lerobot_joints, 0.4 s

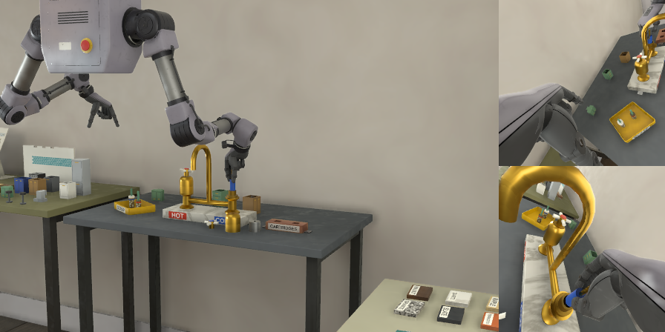R joints -1 17 98 46 -69 -50, 442 -285 169, 3 2 -100, 67 74 3, 13, tips 15 31 124, 21 59 125, 5 60 125, -12 43 56, -28 40 51. L joints -6 36 132 45 -80 -5, 414 304 358, 0 0 -100, -85 53 0, 71, tips 15 12 123, 26 -105 125, 5 -44 74, -11 -40 66, -27 -38 59. Torso joints 712. Base. Camera -1669 -1406 561, 89 44 -14, 44 -90 0
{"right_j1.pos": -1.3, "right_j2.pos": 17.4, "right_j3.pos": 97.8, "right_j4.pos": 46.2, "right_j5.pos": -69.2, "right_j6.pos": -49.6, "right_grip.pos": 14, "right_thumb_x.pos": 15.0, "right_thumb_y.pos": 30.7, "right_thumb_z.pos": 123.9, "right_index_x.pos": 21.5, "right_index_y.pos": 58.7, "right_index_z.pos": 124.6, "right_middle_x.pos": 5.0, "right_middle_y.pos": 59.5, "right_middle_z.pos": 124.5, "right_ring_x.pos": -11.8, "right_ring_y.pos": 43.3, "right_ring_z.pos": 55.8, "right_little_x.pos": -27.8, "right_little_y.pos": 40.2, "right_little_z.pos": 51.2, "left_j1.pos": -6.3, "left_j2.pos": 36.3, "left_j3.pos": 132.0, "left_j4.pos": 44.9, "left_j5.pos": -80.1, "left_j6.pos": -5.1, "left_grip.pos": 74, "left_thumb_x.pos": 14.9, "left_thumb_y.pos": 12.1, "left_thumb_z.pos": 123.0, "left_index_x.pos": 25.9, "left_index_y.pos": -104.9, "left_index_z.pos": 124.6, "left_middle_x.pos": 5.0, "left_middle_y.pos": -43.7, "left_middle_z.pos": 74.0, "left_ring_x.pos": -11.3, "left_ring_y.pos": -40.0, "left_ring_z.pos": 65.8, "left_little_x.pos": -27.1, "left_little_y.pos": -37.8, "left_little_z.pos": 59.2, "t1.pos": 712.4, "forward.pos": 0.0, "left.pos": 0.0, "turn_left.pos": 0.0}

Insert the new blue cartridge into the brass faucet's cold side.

{"right_j1.pos": -1.9, "right_j2.pos": 17.3, "right_j3.pos": 98.2, "right_j4.pos": 46.0, "right_j5.pos": -69.2, "right_j6.pos": -49.5, "right_grip.pos": 0, "right_thumb_x.pos": 16.9, "right_thumb_y.pos": 51.2, "right_thumb_z.pos": 117.0, "right_index_x.pos": 20.5, "right_index_y.pos": 51.0, "right_index_z.pos": 122.0, "right_middle_x.pos": 5.0, "right_middle_y.pos": 49.8, "right_middle_z.pos": 120.6, "right_ring_x.pos": -11.7, "right_ring_y.pos": 42.9, "right_ring_z.pos": 55.8, "right_little_x.pos": -27.6, "right_little_y.pos": 40.3, "right_little_z.pos": 51.2, "left_j1.pos": -6.3, "left_j2.pos": 36.4, "left_j3.pos": 132.1, "left_j4.pos": 45.0, "left_j5.pos": -80.1, "left_j6.pos": -5.0, "left_grip.pos": 74, "left_thumb_x.pos": 15.0, "left_thumb_y.pos": 12.7, "left_thumb_z.pos": 123.4, "left_index_x.pos": 26.1, "left_index_y.pos": -104.9, "left_index_z.pos": 124.9, "left_middle_x.pos": 5.0, "left_middle_y.pos": -43.3, "left_middle_z.pos": 73.9, "left_ring_x.pos": -11.4, "left_ring_y.pos": -40.0, "left_ring_z.pos": 65.9, "left_little_x.pos": -27.4, "left_little_y.pos": -37.7, "left_little_z.pos": 59.3, "t1.pos": 712.4, "forward.pos": 0.0, "left.pos": -0.1, "turn_left.pos": 0.0}
